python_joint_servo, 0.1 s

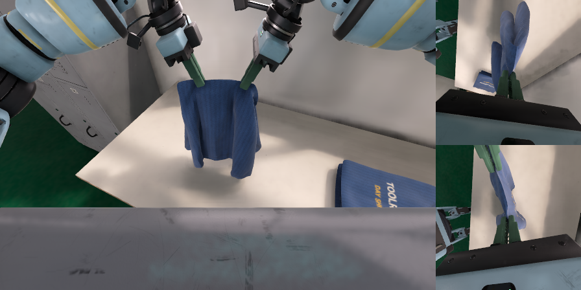R joints 110 31 -84 93 -72 81 -21, 472 -69 1197, 5 37 -93, 99 -11 1, 4. L joints 103 24 -73 84 -76 90 -32, 482 45 1198, -3 -37 -93, 100 -10 1, 4. Torso joints 514. Base. Head 0 52. Camera 92 0 1432, 62 0 -79, 0 -100 0
right.servo_j([1.925, 0.546, -1.459, 1.619, -1.258, 1.419, -0.359])
right.gripper.move(0.004)
left.servo_j([1.796, 0.423, -1.275, 1.472, -1.322, 1.579, -0.566])
left.gripper.move(0.004)
torso.move(0.514)
base.move(0.000, 0.000, 0.000)
head.move(0.000, 0.908)

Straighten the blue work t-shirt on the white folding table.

right.servo_j([1.946, 0.573, -1.482, 1.707, -1.318, 1.370, -0.158])
right.gripper.move(0.006)
left.servo_j([1.786, 0.388, -1.267, 1.399, -1.324, 1.603, -0.756])
left.gripper.move(0.006)
